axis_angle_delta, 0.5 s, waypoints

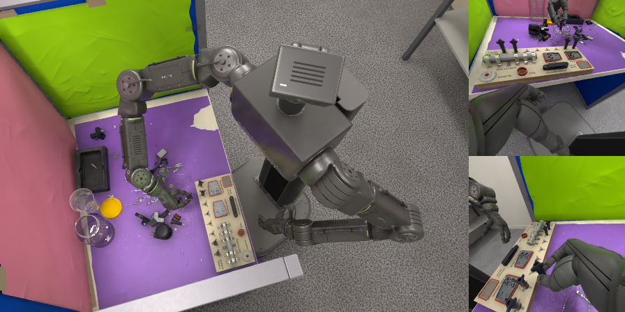R 339 -91 91, -74 17 -66, 40 89 -21, 2, tips 13 28 104, 13 48 106, 6 37 56, -9 35 49, -18 34 45. L 121 127 41, -48 -49 -73, -88 30 38, 81, tips 13 10 103, 18 -89 104, 3 -90 105, -11 -90 102, -24 -88 86. Base. Camera 457 249 1385, -25 -26 -93, -79 61 4

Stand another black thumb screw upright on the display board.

right position: -3.9 4.1 -2.3; rotation: 0.88 0.45 -0.14 21.8; gripper: 0.0; thumb: 0.0 0.7 -0.2; index: 0.1 -0.8 -0.3; middle: 0.0 0.0 0.0; ring: 0.0 0.0 0.0; little: 0.0 0.0 0.0
left position: 0.0 0.0 0.0
base: 0.0 0.0 0.0
